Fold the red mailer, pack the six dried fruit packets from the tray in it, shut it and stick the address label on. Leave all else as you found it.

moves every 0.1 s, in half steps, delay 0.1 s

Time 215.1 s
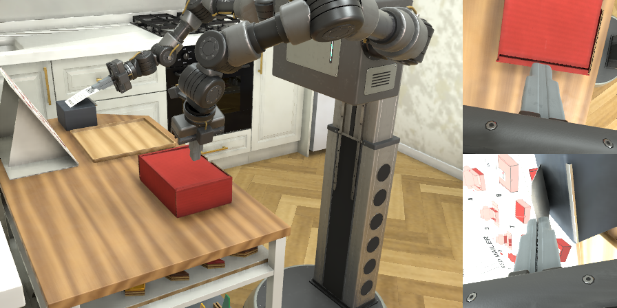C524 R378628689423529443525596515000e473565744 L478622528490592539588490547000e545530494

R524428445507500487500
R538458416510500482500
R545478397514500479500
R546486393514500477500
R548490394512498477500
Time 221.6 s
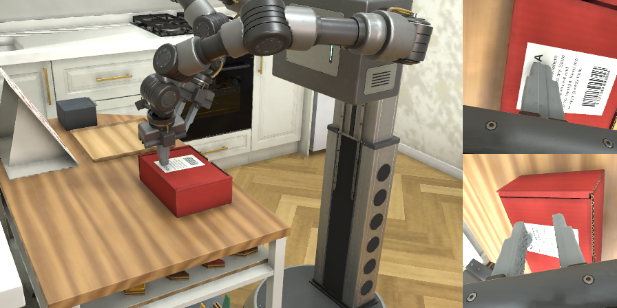C524 R461625586463587466575549545029e451525633 L456640557497596527587489548000e517545528

R422480564510500482500 L530486517
R422478566510500484506 L551490531e520482461
R425478562510500484500 L548504527
R431480558510500484503 L527514514
R438484548509500486500 L509518503
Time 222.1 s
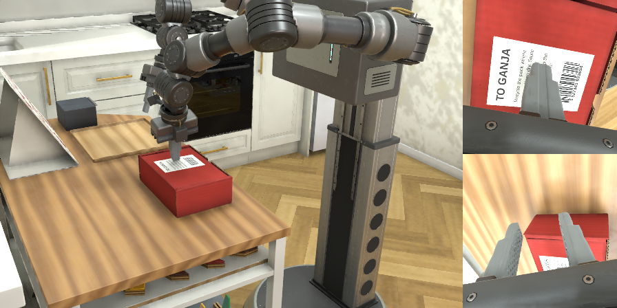C524 R442620602477594474581534549044e443525668 L463639562497596527587489548000e519542523

R450488540506500489500e498514552 L500514500
R470494523e498514531 L500510500
R488498509e498510512 L500508500
L500498500
L504490501
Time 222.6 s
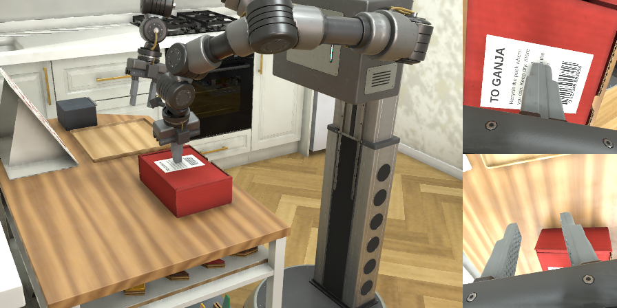C524 R434618609482596477582527550044e443528680 L464640562497596527587489548000e519543523

L528486516
L551488531
L547502529
R502498501 L528516516
L509520505
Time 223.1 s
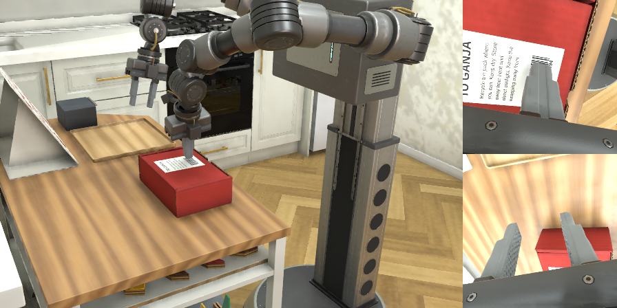C524 R434618608482596477582527550044e443528680 L472639567497596527587489548000e521541520

L500516500
hold
hold
hold
hold
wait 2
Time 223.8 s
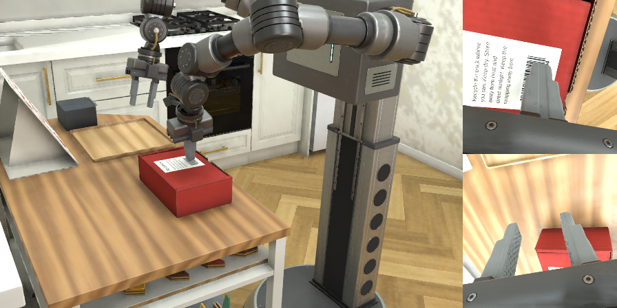C524 R434618608482596477582527550044e443528680 L472640567497596527587489548000e521542519

R497502497
hold
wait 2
L503468492
L507430479500498500514
L520418450501498504511
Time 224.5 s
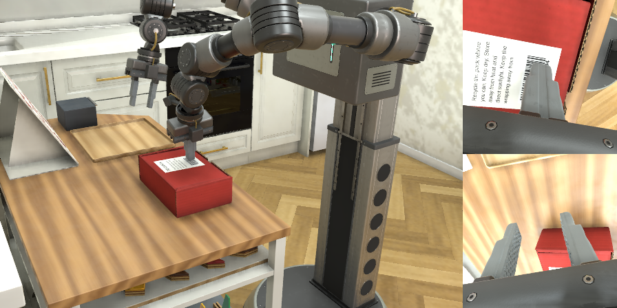C524 R434618608482596477582527550044e443528680 L473639567498596527587489548000e521541519

L536438423500498506520
R503498499502500501500 L545454403499498508500
L542462398499498508519
L542466398500498506500
L541466402500498506509
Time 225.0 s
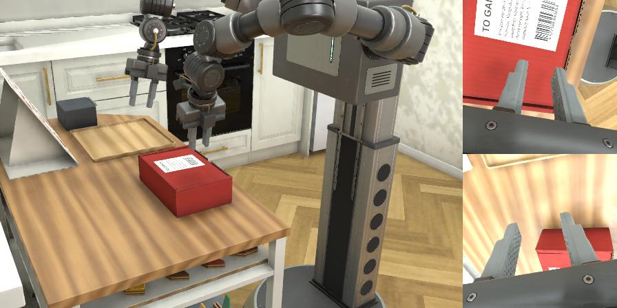C524 R434618608482596478582527550044e443527680 L480624549491596526586494550030e536529503

L542466405498498506500e577472444
L541466408498500506505e576470453
L538470418498500506500e569476461
L530478434499498504500e556486469
L516488461499498502500e531494483
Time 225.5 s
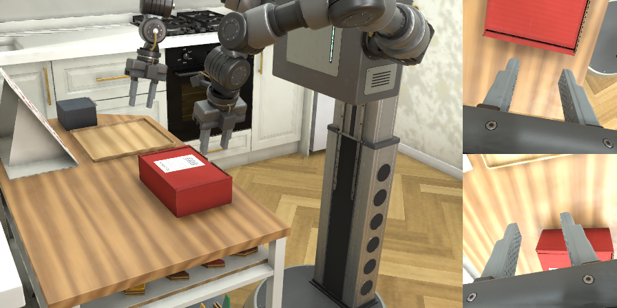C524 R434618608482596478582527550044e443528680 L490616526486596525586499551044e555523489

Le510496495
hold
hold
hold
hold
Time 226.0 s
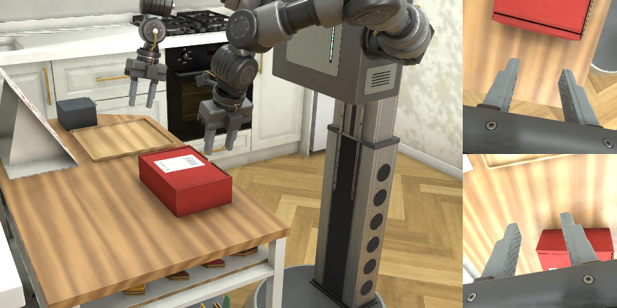C524 R433618608482596478582527550044e443527679 L492614521485596525586500552044e559522487

hold
hold
hold
hold
hold
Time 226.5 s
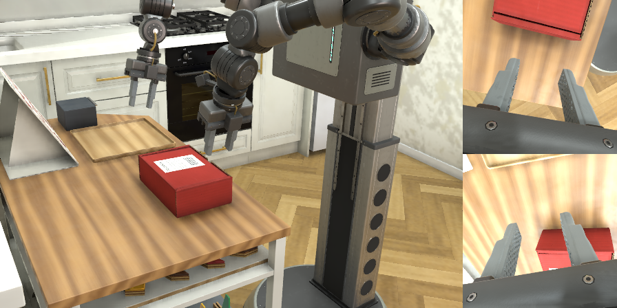C524 R433618608482596478582527550044e443528679 L492614521485596525586500552044e559522487

hold
hold
hold
hold
hold
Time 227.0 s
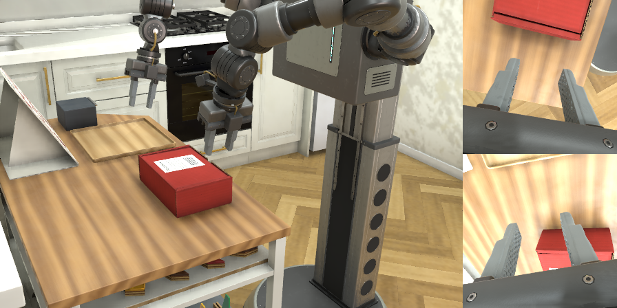C524 R433618608482596478582527550044e443528679 L492614521485596525586500552044e559522487

hold
hold
hold
hold
hold
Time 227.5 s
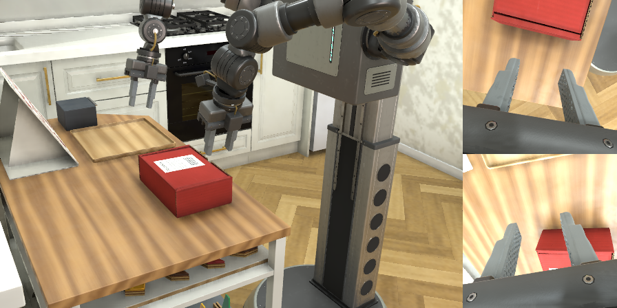C524 R433618608482596478582527550044e443528679 L492614521485596525586500552044e559522487

done
